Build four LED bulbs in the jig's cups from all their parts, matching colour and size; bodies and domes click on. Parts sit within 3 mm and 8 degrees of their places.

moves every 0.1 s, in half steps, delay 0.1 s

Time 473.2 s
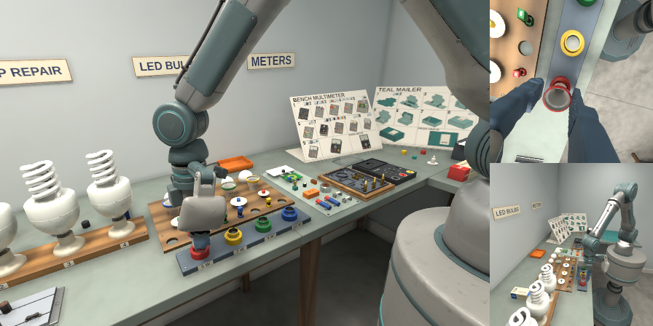C522 R475585350502600496548495412047e539454339

hold
R504492499
R504478499
R503462501
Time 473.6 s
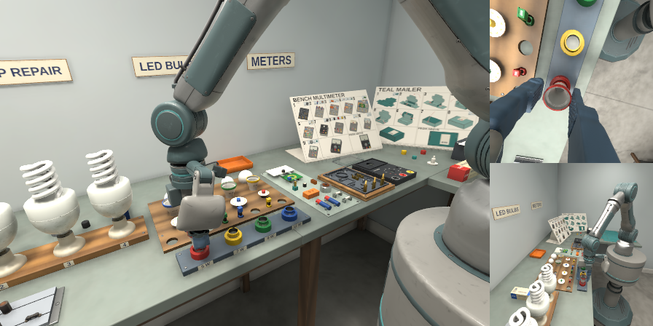C522 R475584350502600495548495413047e539454339

R495438510
R487422525
R475442554503500501500
R462476579503500501516
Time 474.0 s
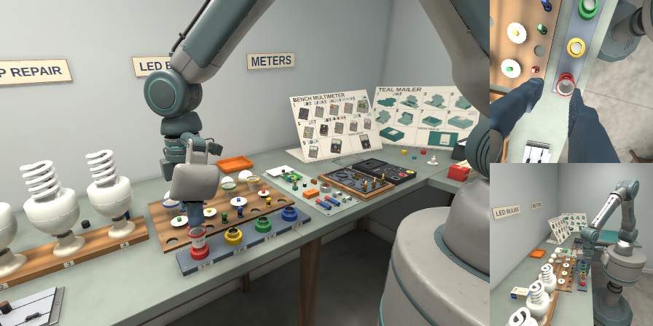C522 R472571354502600496548495413047e544450339

R453508590503500501500
R451522593504500501500
R455526590
R456528589505500503500
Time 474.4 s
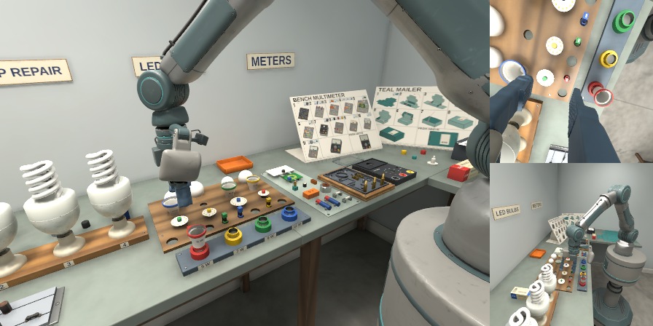C522 R462573373502600497548497413063e538457348

R458530586
R460532580505500503500
R472530557
R486524529
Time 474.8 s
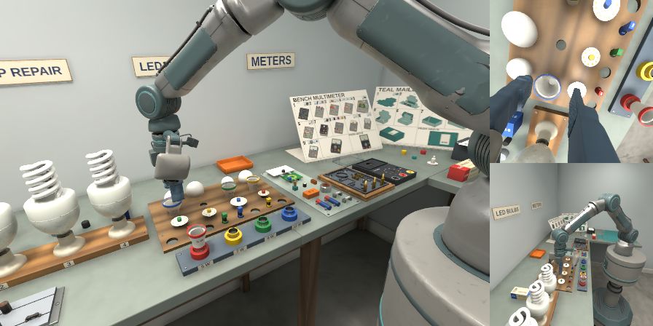C522 R452580391501600499548499412063e529469357

R497512509
hold
hold
hold
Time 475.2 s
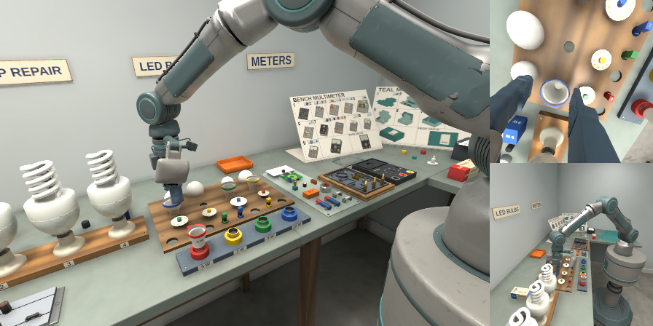C522 R451583394500600500548500412063e527473360

hold
R502496499
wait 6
R501506497
R501518497
R503528497
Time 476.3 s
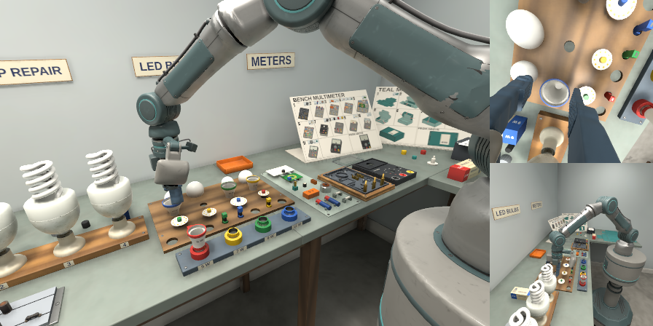C522 R450584394500600500548500412063e527473360

R503532497
R502526499
R503516501
R503506501
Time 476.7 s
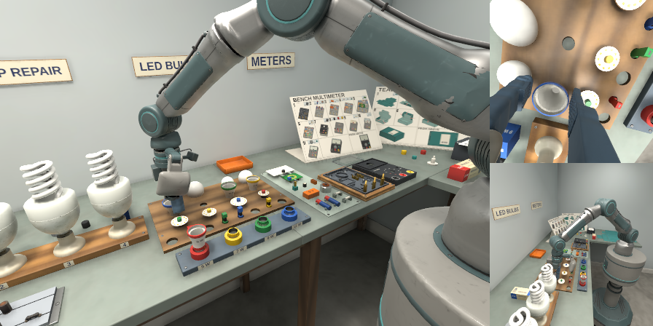C522 R450590393500600500548500412063e525476360

hold
hold
R502496499498500501478
hold
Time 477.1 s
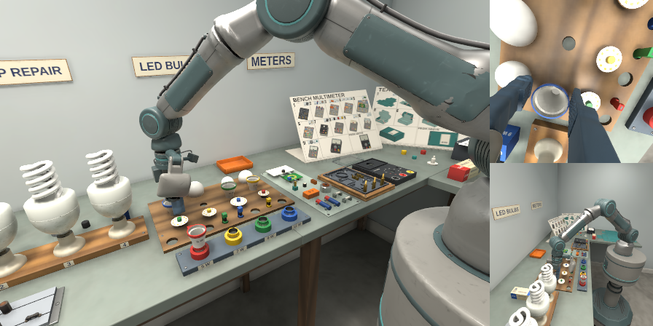C522 R450591394500600500548500412063e524477361

hold
hold
hold
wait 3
R504482499
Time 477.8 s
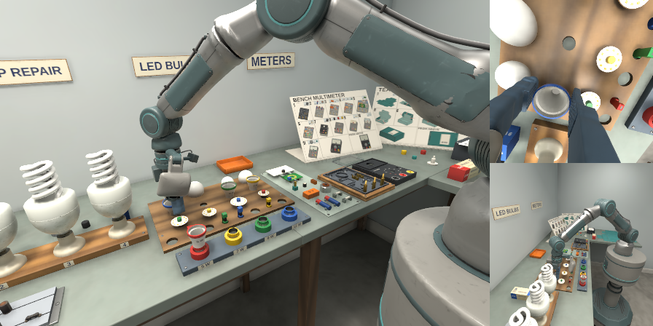C522 R450591394500600499548499412055e524477361

R511466496
R541454491
R574454488
R595464483
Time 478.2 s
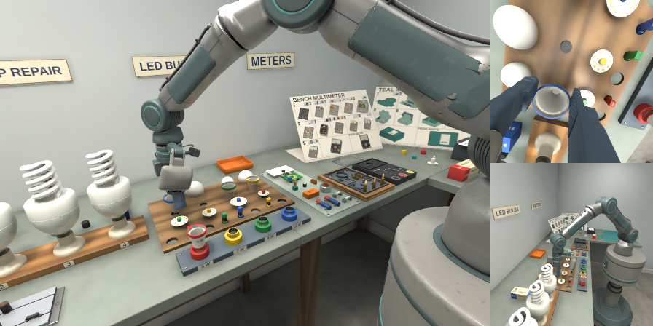C522 R454586393500600499548500412055e528472360

R605480482497500499500
R607488481497500497500
R607490481
R607490481
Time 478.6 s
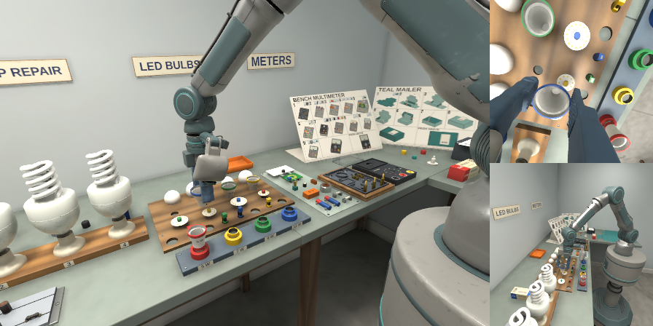C522 R475581389500600499548499412055e542457357

R609490481497500499500
R609488481497500497500
R609488481
R607490479
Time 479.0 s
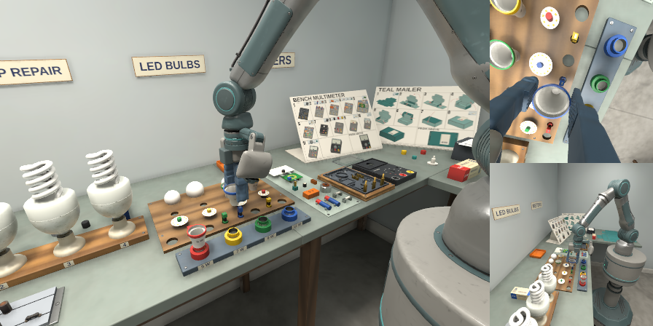C522 R499579386500600497548498413055e555447354

R607490479497500499500
R605492482
R600496484497500497500
R573502486
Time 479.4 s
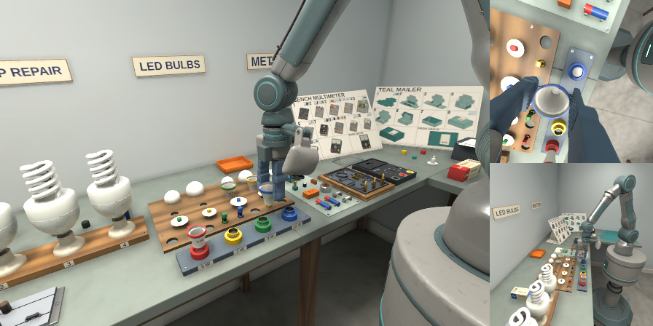C522 R522578382500600496548497413055e569439350

R543506491
R518504497
hold
R502498499
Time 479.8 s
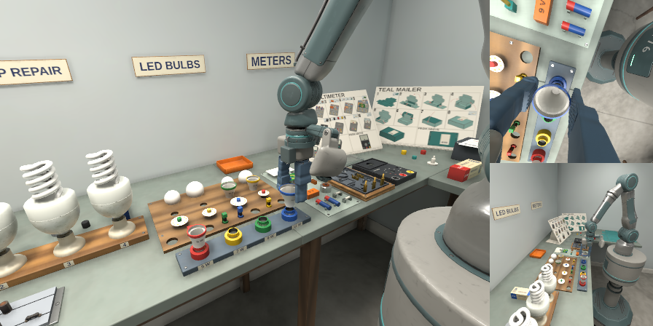C522 R532579380502600495548495413055e574437349

hold
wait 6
R502504499
R502510499
R502512499
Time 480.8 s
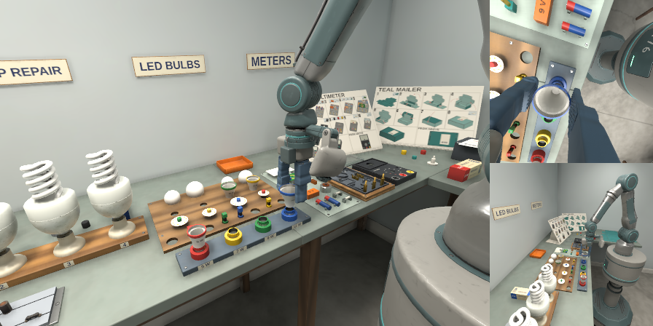C522 R532579380502600495548495413055e574438349

R502508499
R501508497
R501508497
R503512497
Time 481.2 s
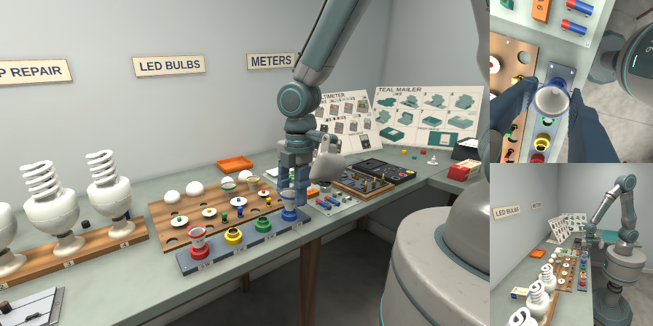C522 R532582380502600495548495413055e572439350

R504514499497500499500
R505520496494500495500
R505526496494500494500
hold
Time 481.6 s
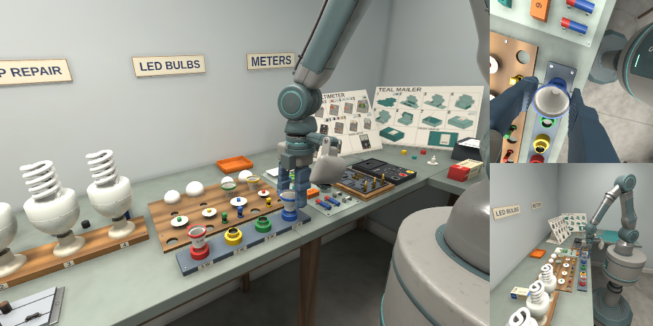C522 R532583380502600495548495413055e571439351

hold
R503512497497500497500
R502498499499500498500
R502492499
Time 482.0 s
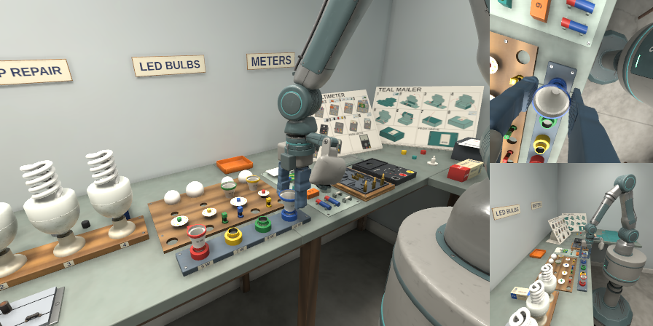C522 R532583380501600496548496413055e571439351

R502488499500500500500
R503488497
hold
hold
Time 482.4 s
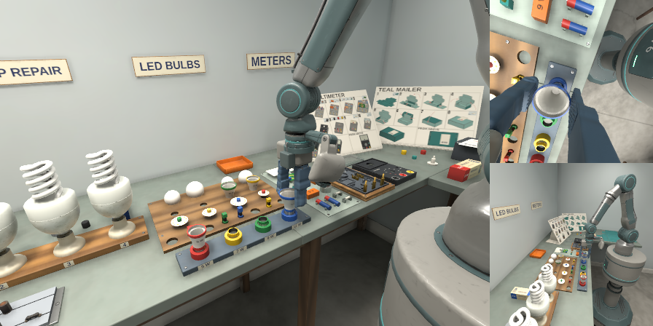C522 R532582380502600495548495413055e572439350

R502498499
hold
hold
R502504499
R502508499
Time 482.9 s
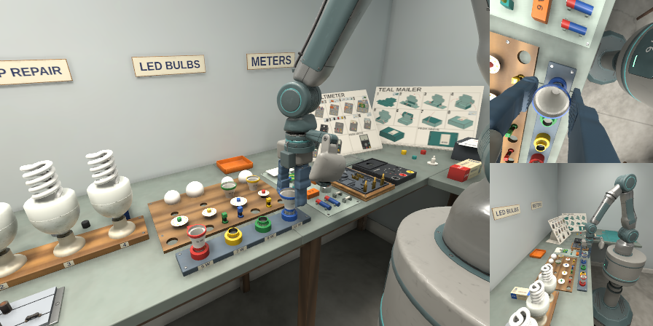C522 R532582380502600496548495413055e572438350

R502506499
R502500499500500500510
R502498499500500500506
hold
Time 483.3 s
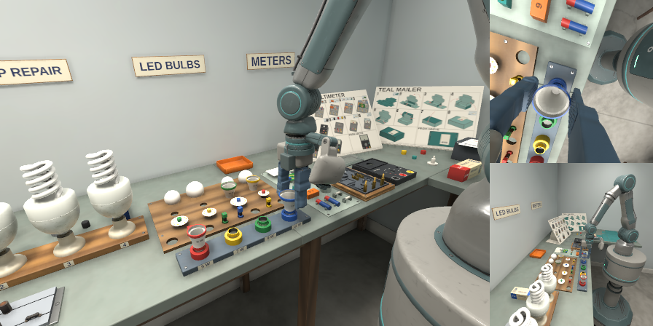C522 R532583380502600495548495413057e571439351

hold
hold
R501496497
R503492497
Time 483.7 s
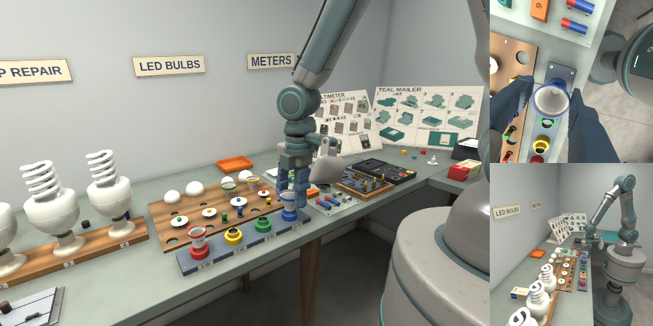C522 R532583380502600495548495413061e571439351

R503480497
R502464499
R497438509
R491424524500498500500
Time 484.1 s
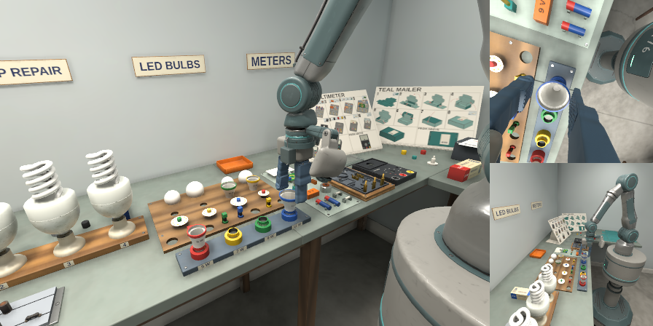C522 R532578380502600495548495413061e574438349

R483442545501486502500
R473474563503474501491
R466504580503468501500
R462520587503466501500
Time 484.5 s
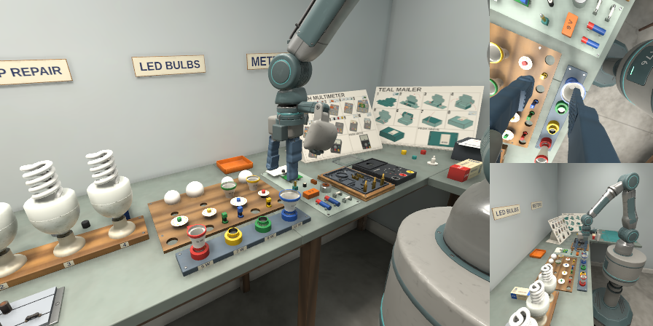C522 R527568391502600497559496420055e577436348

R463528591503466501500
R463530591503468503500
R461530590505466503500
R462530587505466503500
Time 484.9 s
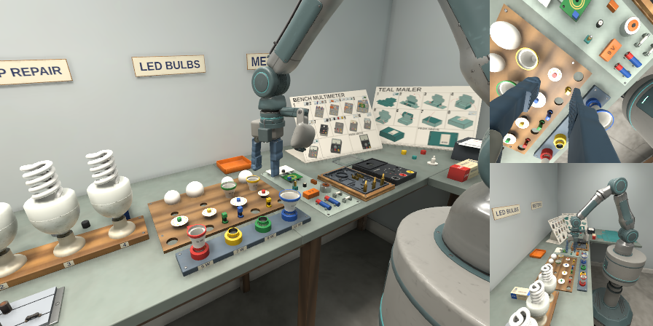C522 R518574410501600497578498437052e567444361

R466530578505468503500
R472528565503474503500
R483526545503484501500
R491522526
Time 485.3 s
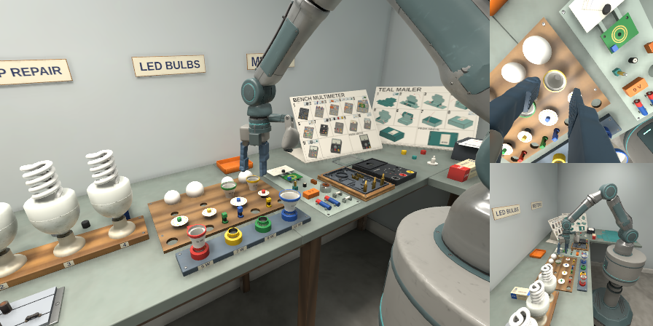C522 R511581426500600499589499455052e559453373

R497512509
R499502503
hold
R502498499
hold
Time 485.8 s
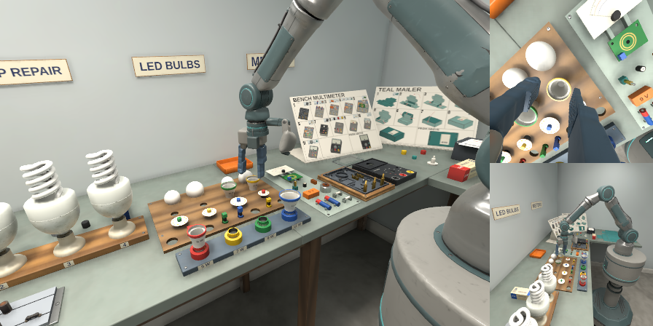C522 R510583429500600500590500456052e557456376

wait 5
R503506497
R503518497
R501528497
R501532497
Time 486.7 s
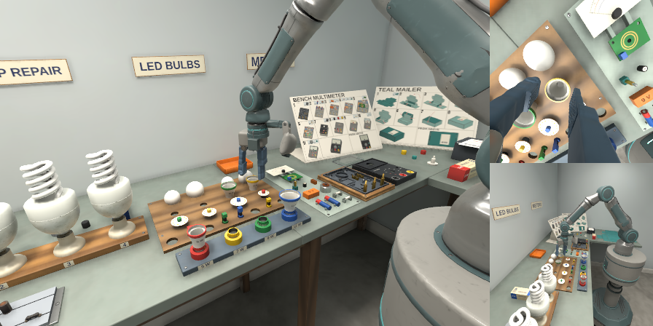C522 R510586428500600500590500456052e557457377

R501528497
R500516500
R500506500
R502500499
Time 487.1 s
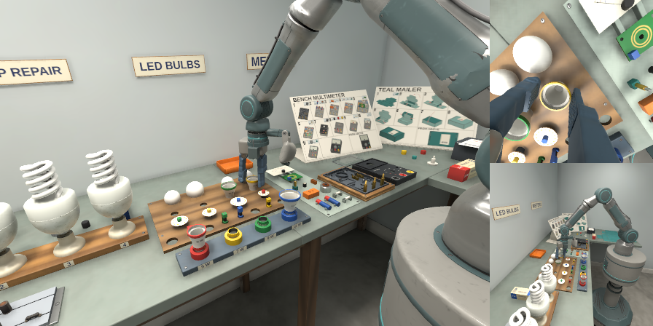C522 R510592428500600500590500456052e554460379

hold
R502496499501500502479
hold
hold
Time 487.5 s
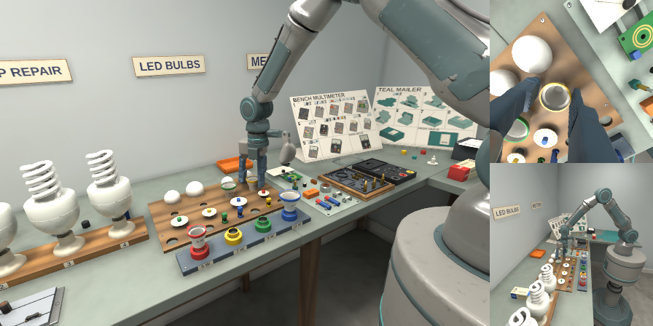C522 R510592428500600500590500456052e554460379

hold
hold
hold
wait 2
R501484497
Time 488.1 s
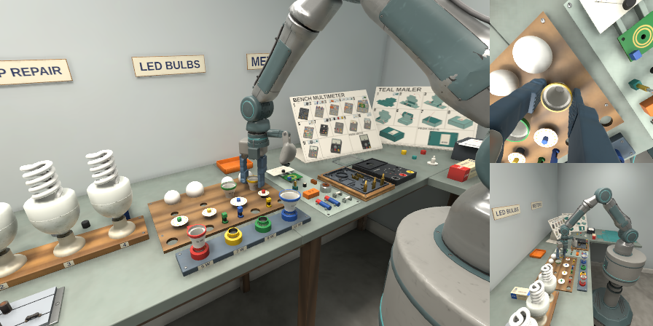C522 R510592428500600500590500456043e555460379

R500470492
R494460462
R486462429499500498500
R480470408
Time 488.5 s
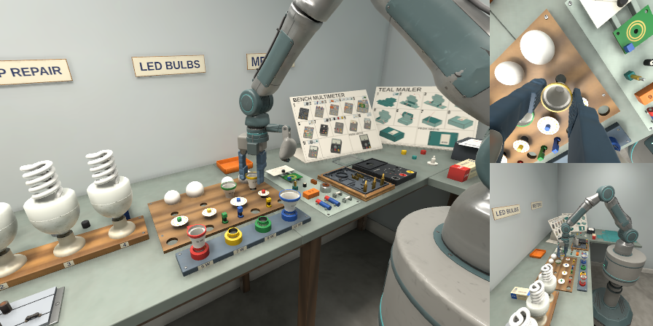C522 R509586423499600500590501456043e556457375

R478480402
R479484400
R479486400
R479486400496500499500
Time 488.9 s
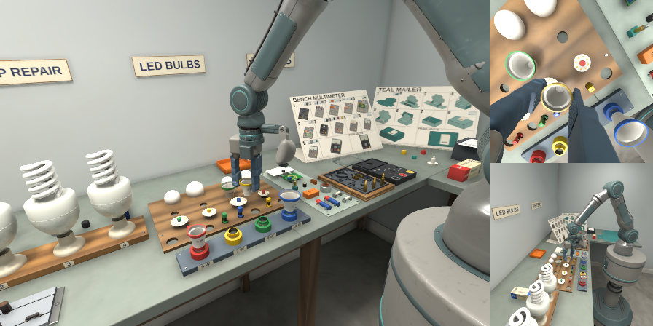C522 R504582402501600501590500456043e556450363

R479486400
R479486400
R479488400
R478490402
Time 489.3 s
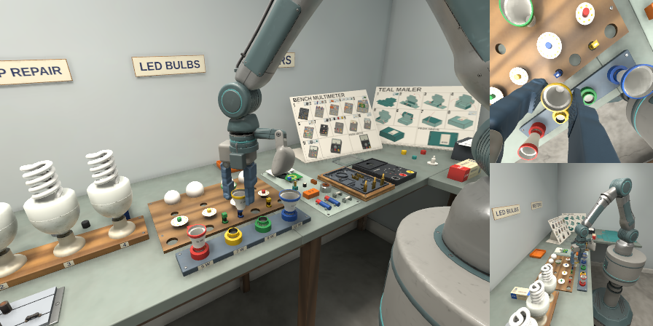C522 R499580380501600500590499456043e555446352

R480492410497500499500
R486498435
R494504460
R499504484
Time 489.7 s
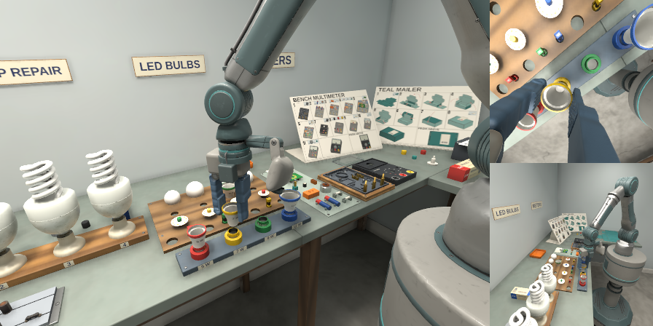C522 R496579364502600499590498456043e554445343

R501500496
R502498499
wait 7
R504504499
R504510499
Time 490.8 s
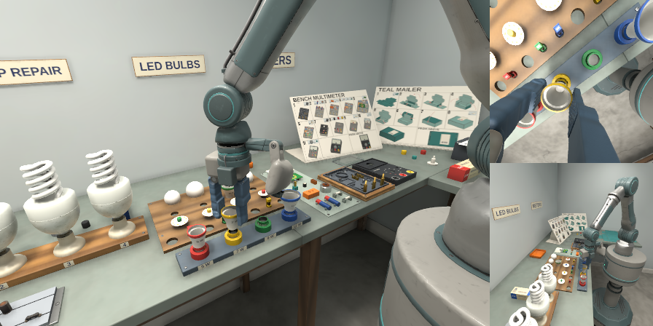C522 R495580362502600499590497456043e553445343

R502510499
R502508499
R502508499
R504508499
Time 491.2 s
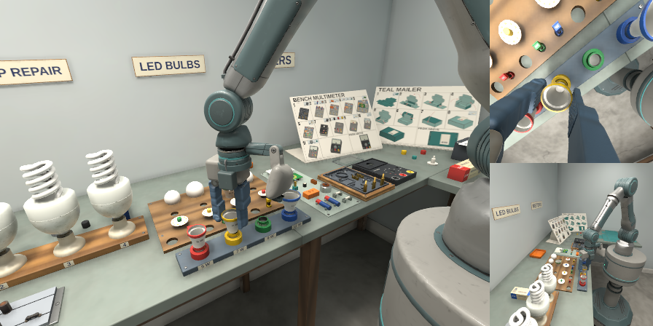C522 R495582362502600499590497456043e552446343

R504510499
R504514499499500498500
R506520498496500495500
R508526498
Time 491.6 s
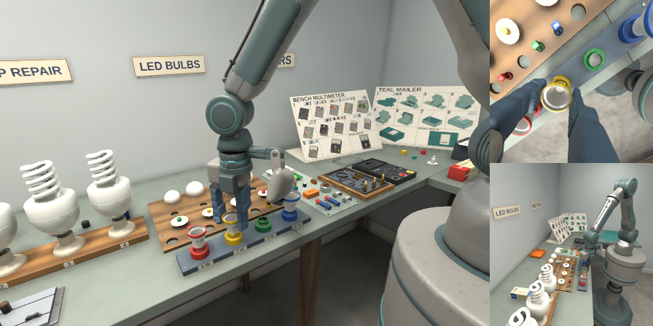C522 R495584362502600499590498456043e551446344

R508528498
R508524498
R506512498498500494500
R504500499499500498500
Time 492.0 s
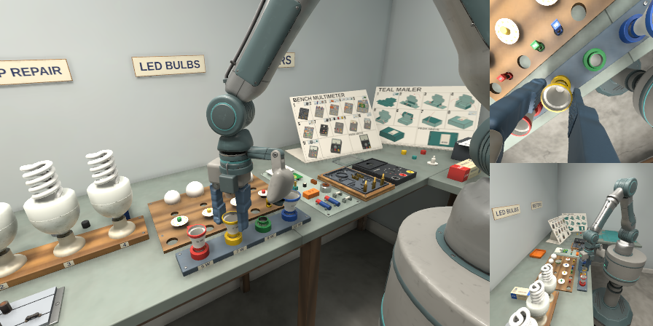C522 R495584363501600498590498456043e551447344

R504492499
R504488499
R504488499
hold
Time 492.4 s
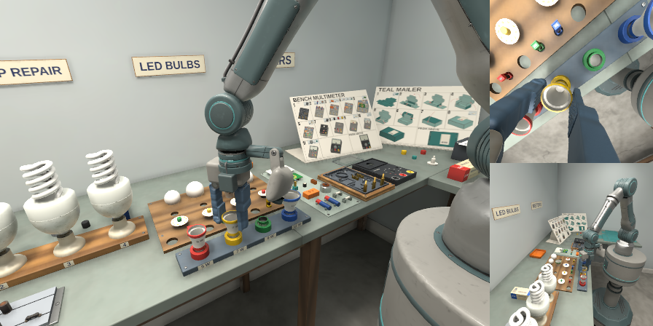C522 R495583363502600498590497456043e552446344

hold
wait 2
R502502499
R502508499
hold
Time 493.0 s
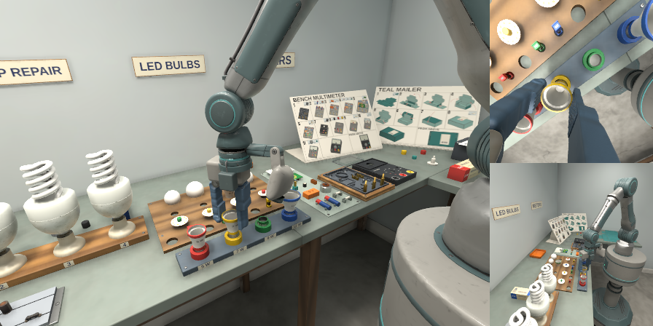C522 R495583363502600498590498456043e552446344

R504500499500500500510
R504498499500500500509
hold
hold
hold
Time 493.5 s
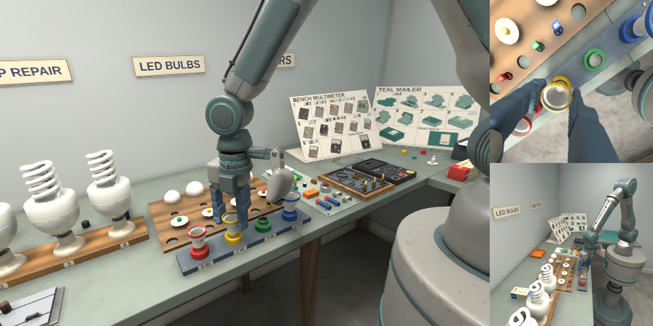C522 R495584363502600498590498456043e551446344

hold
hold
R502496499
R502492499
